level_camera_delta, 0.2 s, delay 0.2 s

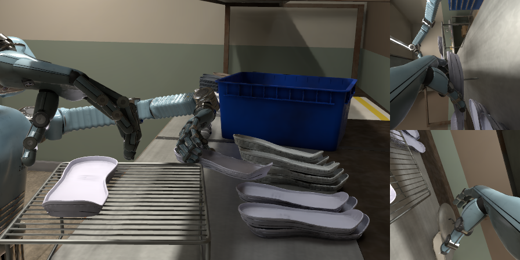R -153 186 611, 11 88 -46, 98 -4 17, 108, tips 16 23 127, 24 155 127, 6 155 127, -11 157 122, -28 156 103. L 35 375 1205, 58 59 -56, 65 8 76, 79, tips 16 -45 128, 24 -142 128, 6 -140 127, -11 -137 122, -27 -140 106. Camera 1459, 0 24 97, 100 -2 0

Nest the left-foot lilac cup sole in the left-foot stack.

R500500500t500500500i500500500m500500500r500500500l500501501 L559501450497464500485t500494500i500503501m500509500r500500500l500500500
